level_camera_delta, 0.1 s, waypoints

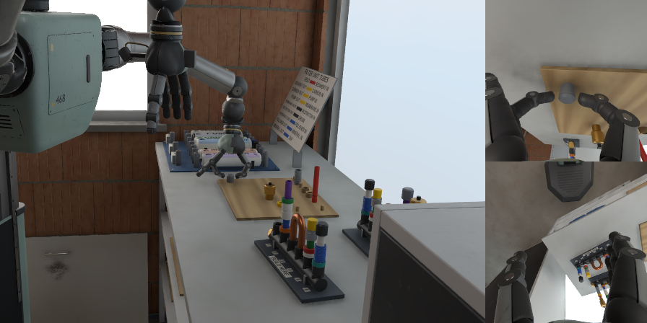R -140 213 1059, 0 100 0, 20 0 98, 126, tips 0 -75 145, 23 74 147, 0 74 147, -23 74 147. L -19 551 1771, -1 94 -35, 99 5 11, 33, tips 0 27 129, 23 -102 130, 0 -24 130, -23 -102 129. Base. Camera 573, 1 27 96, 100 -4 0

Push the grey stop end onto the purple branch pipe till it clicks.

R500500499500500500500 L500504500501499500501t500500500i500499499m500499501r500500501 B500500500
